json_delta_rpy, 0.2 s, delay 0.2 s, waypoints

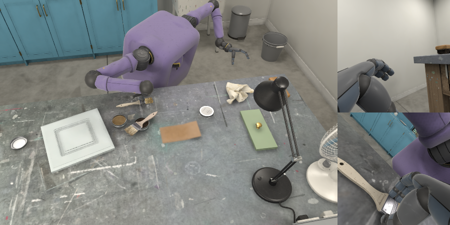R 238 -408 915, 1 0 -100, -77 64 -1, 34, tips 17 17 106, 26 66 106, 7 66 106. L 492 368 841, 66 -39 -64, -74 -47 -48, 83, tips 17 15 102, 26 -96 105, 7 -96 105. Camera 1020 -1233 2010, -40 56 -73, 81 58 -1

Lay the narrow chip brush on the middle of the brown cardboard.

{"right": {"position": {"x": 0.7, "y": -0.7, "z": 43.9}, "rotation": {"roll": 0.1, "pitch": 0.8, "yaw": -0.1}, "grip": 0.23, "thumb": {"thumb_x": 2.0, "thumb_y": 22.0, "thumb_z": -6.0}, "index": {"index_x": 0.0, "index_y": -18.4, "index_z": -4.8}, "middle": {"middle_x": 0.0, "middle_y": -10.4, "middle_z": -1.8}}, "left": {"position": {"x": 0.3, "y": -0.9, "z": 0.1}, "rotation": {"roll": 0.4, "pitch": 0.3, "yaw": 0.0}, "thumb": {"thumb_x": -0.1, "thumb_y": 0.0, "thumb_z": 0.0}, "index": {"index_x": 0.0, "index_y": -1.0, "index_z": 0.2}, "middle": {"middle_x": 0.0, "middle_y": 0.0, "middle_z": 0.2}}}
